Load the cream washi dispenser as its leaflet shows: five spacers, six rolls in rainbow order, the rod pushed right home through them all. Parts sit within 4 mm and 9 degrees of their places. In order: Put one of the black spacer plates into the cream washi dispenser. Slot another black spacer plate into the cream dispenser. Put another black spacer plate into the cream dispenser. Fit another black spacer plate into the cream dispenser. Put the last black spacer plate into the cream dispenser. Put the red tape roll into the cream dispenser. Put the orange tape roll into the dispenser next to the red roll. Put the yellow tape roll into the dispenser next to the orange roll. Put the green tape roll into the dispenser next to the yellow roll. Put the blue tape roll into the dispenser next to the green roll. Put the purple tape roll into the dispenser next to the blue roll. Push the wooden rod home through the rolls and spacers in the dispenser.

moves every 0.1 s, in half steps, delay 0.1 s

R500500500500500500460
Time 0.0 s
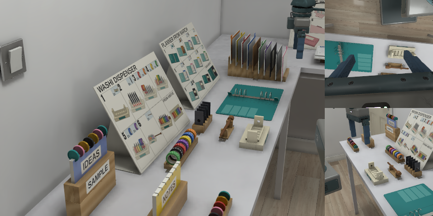C523 R616613644501600500483500401110e670527580

R492502500500500500460
R482508499500502500460
R459516498500502500460
R437526494500504500465
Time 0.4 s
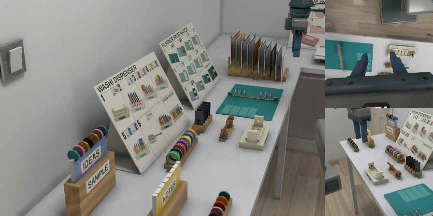C523 R612615643501600500482500402030e666526581

R415534493500506500500
R403538492500506500500
R399540493500506500500
R397542492501506502500
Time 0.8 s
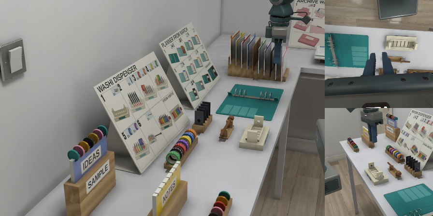C523 R593623642501600499478500402014e644525582

R397542492501506502500
R397540492501506502500
R396540494500506502500
R394542494500506502500
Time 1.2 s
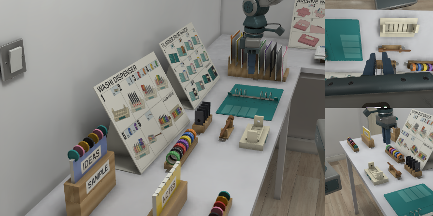C523 R571632640501600500474500403014e621530582

R395542492502508500500
R395540492502508500500
R397540492500506502500
R396540494500506502500e418552500
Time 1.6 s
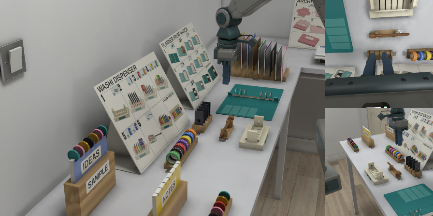C523 R549641638501600500469500405014e602539582

R401538493501506502500e422552497
R409536491501504502500
R433532495500504502500
R463526499
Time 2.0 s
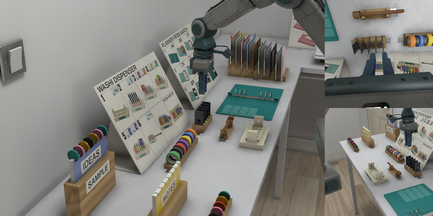C523 R531649636501600500465500406014e587549582

R484516500
hold
hold
R502500500
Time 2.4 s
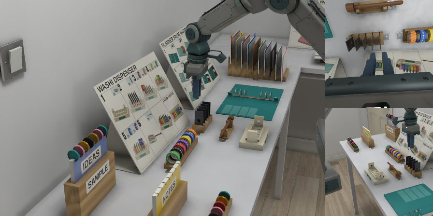C523 R529651636500600500465500406014e585551583

hold
R500504498
R502512499
R505526495
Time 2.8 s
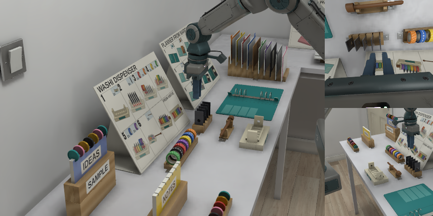C523 R529652636500600500465500406014e585551583

R508542492
R509548490
R508548492
R507544496498500500500
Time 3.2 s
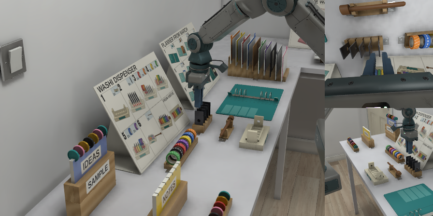C523 R531662634500600500465500406014e583553583

R503540497
R500532498
R500524500
R500514502
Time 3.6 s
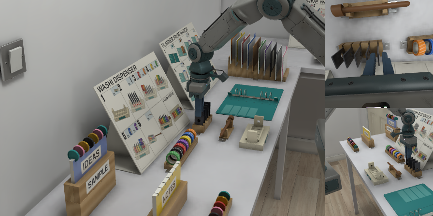C523 R532669634500600499465499406014e580556585

R500506500
hold
R500500500500500500486
hold
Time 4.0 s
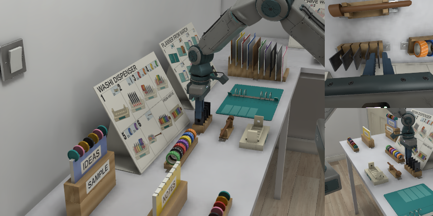C523 R531670634500600499465499406009e580556585

hold
hold
hold
R500492500
R500480500
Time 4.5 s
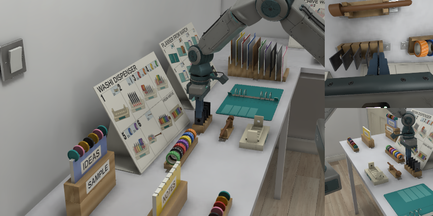C523 R531669634500600499465499406002e580556585

R500458500e514484485
R500438500
R510422494
R526412486
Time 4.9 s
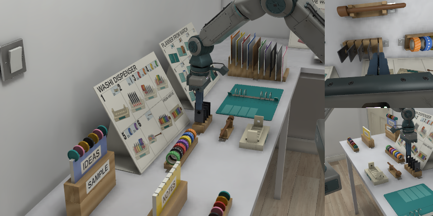C523 R532657634500600499465499406002e585551582

R551432472500500500500
R575468455
R592496447
R597502444
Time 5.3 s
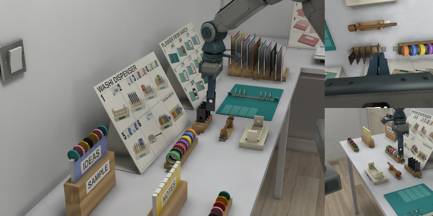C523 R546648626500600499465499406002e600539577

R597504444500498500500
R597504444
R591504449
R582504453
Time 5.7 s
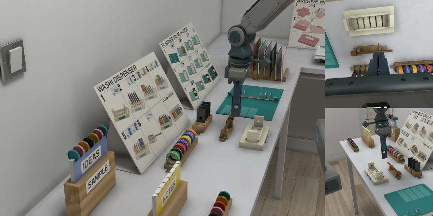C523 R567649614499600500466500406002e618530575

R563504462
R544502474
R522500487
R507500496
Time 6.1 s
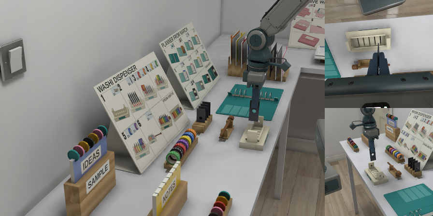C523 R577649609500600500466500406002e628527575

hold
R500500500
hold
R500508500
R499520498
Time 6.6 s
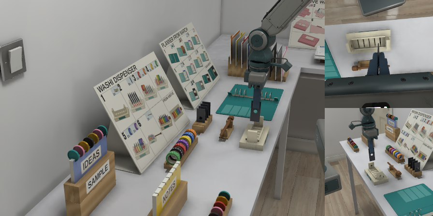C523 R577649608500600500466500406002e628527575

R497536495500500498500e458512485
R498550493e442518485
R498552493
R500540498
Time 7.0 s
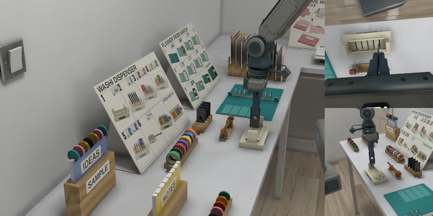C523 R576658607501600500466500406002e617531573

R502524500
hold
hold
hold
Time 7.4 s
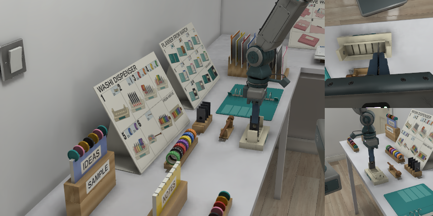C523 R576662607501600500466500406002e614532573

hold
R498504501
R498508501
R498510500
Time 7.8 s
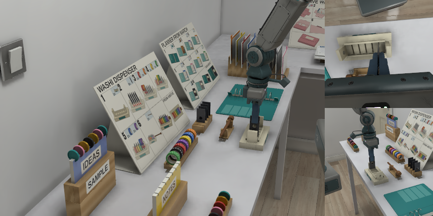C523 R576663607501600500466500406002e613532573

R500508500
R502510500
R500510500
R502510499
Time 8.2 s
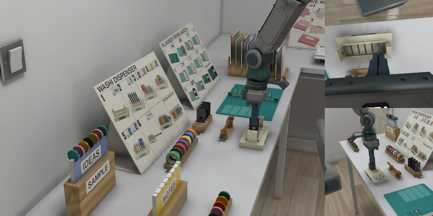C523 R576665607501600500466500406002e611533574

R504510499
hold
R502502499500500498500
hold
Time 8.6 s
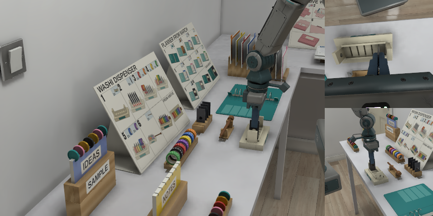C523 R576667607500600500466500406002e611533574

hold
R502506500
R500510500
R500512500
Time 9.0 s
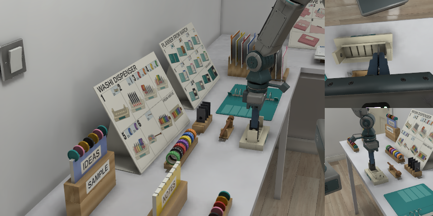C523 R576667607500600500466500406002e610534574

R500510502
R500508502
R500504502500500500511
R500502500
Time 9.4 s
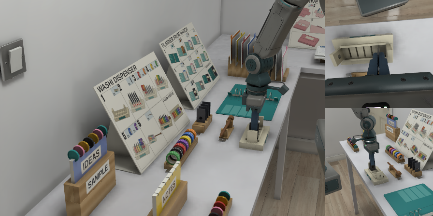C523 R576669607501600500466500406005e608535575

hold
hold
R500498500
R500490500
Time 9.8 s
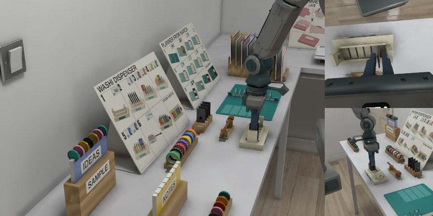C523 R576669607501600500466500406013e608535575

R500476500
R498452501
R490438506
R464452528
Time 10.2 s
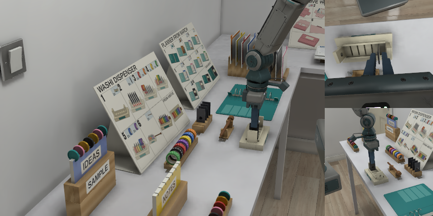C523 R576662607501600500466500406013e616531573

R435478554
R415496565
R415500565
R418500564e427542519
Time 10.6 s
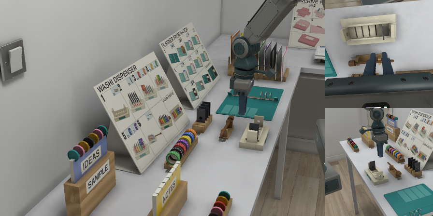C523 R562657618501600500466500406013e604537576

R417500566500502502500e431544522
R415500565
R418500564
R426506557
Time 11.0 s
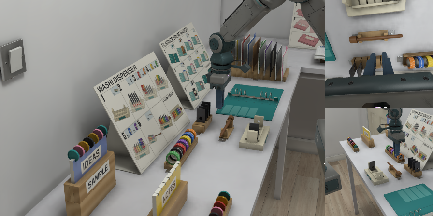C523 R544658631501600499465500406013e590546581

R439514546
R464520528
R484522513
R497514503
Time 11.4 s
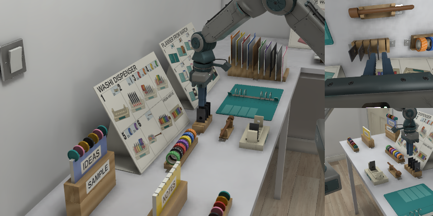C523 R534661639501600499465500406013e583554586

hold
hold
hold
R500506500
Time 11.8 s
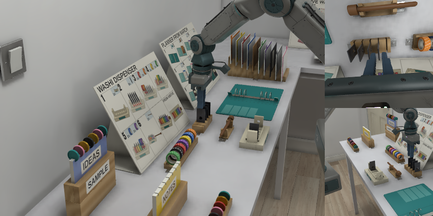C523 R533662640500600499465500406013e583554586

R500516500
R500526500
R500530500
R500526500
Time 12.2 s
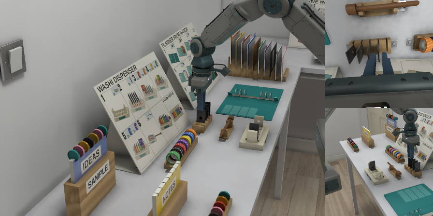C523 R533666640500600499465500406013e581556587

R500520500
R500510500
hold
hold
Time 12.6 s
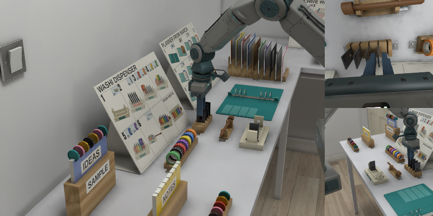C523 R533669640500600499465500406013e580557588

R500500500500500500487
hold
hold
hold
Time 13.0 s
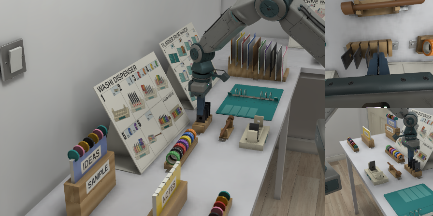C523 R533669640500600499465500406002e580557588

R500494500
R502482500
R502462500
R500440500
R507422496e530466479
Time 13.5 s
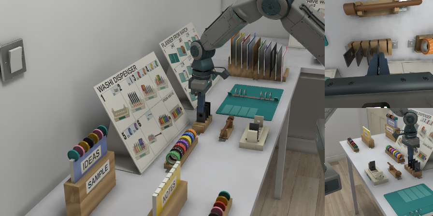C523 R533664640500600499465499406002e583554587

R522412487e544456472
R546428473
R573462457
R590492447
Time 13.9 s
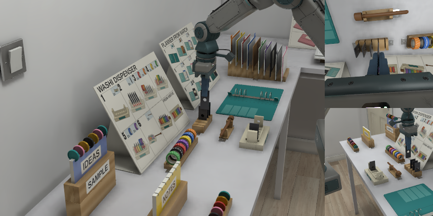C523 R540648636500600500465500406002e595543581

R595502444
R595504442500498498500
R597504442
R592504445
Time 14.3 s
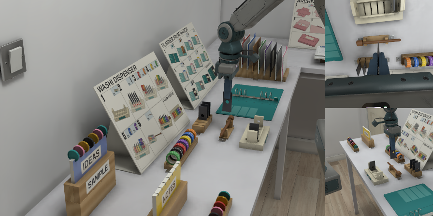C523 R560648624500600500466500406002e612533576

R583504451498500500500
R566504461
R544502474
R524500486
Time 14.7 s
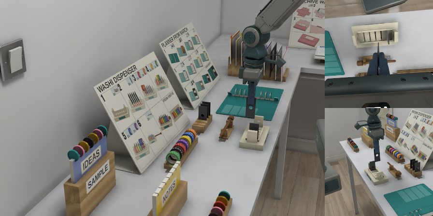C523 R576649615500600500466500406002e626528576

hold
hold
hold
R499508498
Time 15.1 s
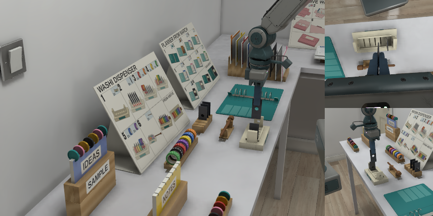C523 R578649614501600500466500406002e627528576

R499518498
R497536495
R498548493e449516491
R498552493
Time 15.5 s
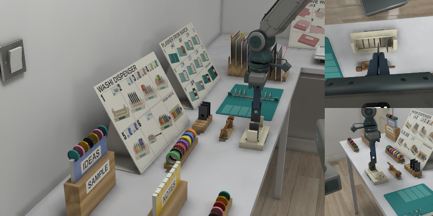C523 R578654613501600500466500406002e620530575

R499548498
R500536500
R500524500
R500516500
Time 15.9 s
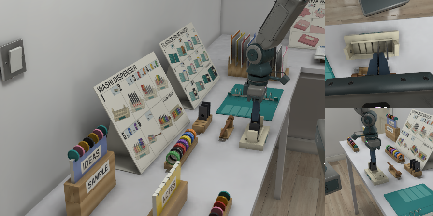C523 R577663612501600500466500406002e612533576

R500514500
R502512500
R504510499
hold
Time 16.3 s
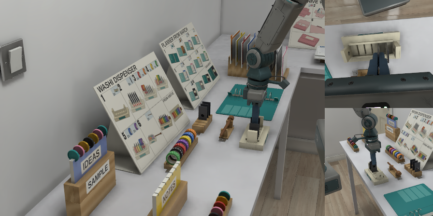C523 R578666612500600500466500406002e610534577

hold
hold
R500504500
R500508500
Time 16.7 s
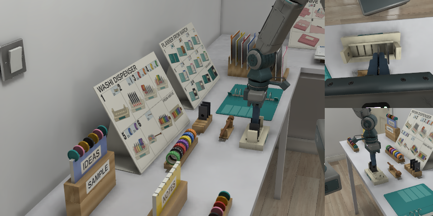C523 R578667612500600500466500406002e610534577

R498512500
R498510501
R498508501
R500504500502500500511
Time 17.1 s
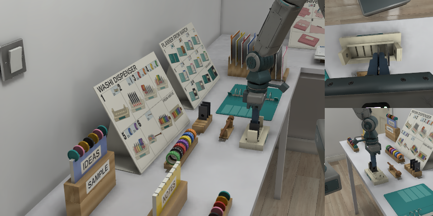C523 R577669612501600499466500406002e607535578

R500502500
hold
hold
hold
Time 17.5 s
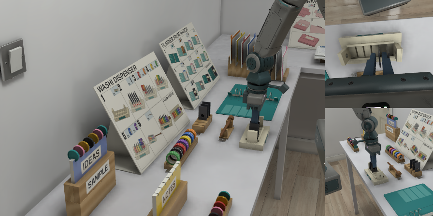C523 R577669612500600500466500406013e607535577

R500490500
R500476500
R498452501
R492436506
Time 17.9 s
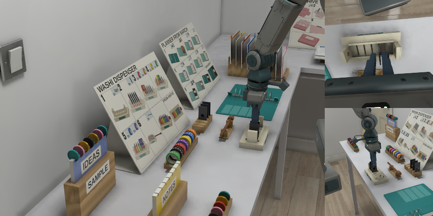C523 R577664612500600500466501406013e612533576

R464450528498500500500
R435478552
R417496566
R417500568
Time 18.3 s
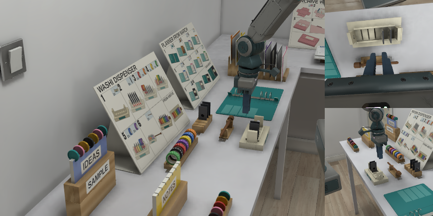C523 R566657621501600499466500406013e608535577

R419498566
R417500568e432544524
R417500568e434548524
R420502564501502502500
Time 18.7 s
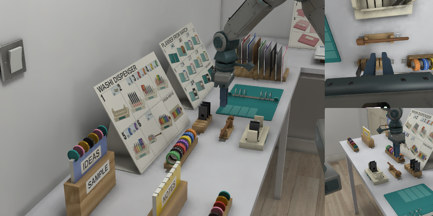C523 R548657635501600499466500406013e593545583

R429506558
R441514547
R463520530500500500500
R484522513
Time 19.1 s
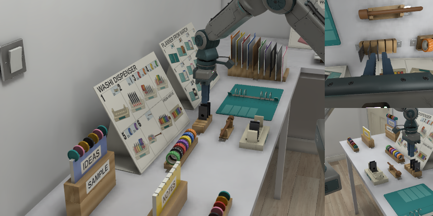C523 R536660645501600499465500406013e584554589

R498514501
hold
hold
hold
R500508500
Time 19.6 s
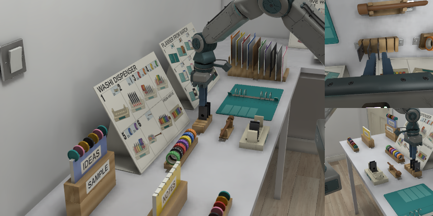C523 R535662645500600499465500406013e583555589

R500516502
R500526502
R500530500
R500526498
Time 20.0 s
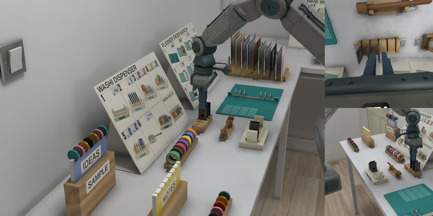C523 R535667645500600499465499406013e581557591

R500520500
hold
R500504500
hold
